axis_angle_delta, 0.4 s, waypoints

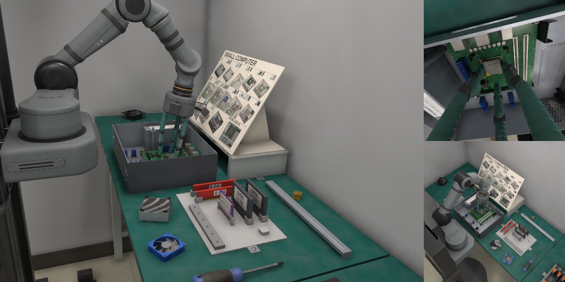R 398 158 38, -20 1 -98, 49 -87 -11, 47. Base. Camera 102 -894 491, 37 86 -35, 93 -37 5

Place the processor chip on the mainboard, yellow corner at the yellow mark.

position: 0.0 0.0 -0.3; rotation: -0.53 0.46 -0.71 0.7; gripper: 5.7
base: 0.0 -0.1 0.0
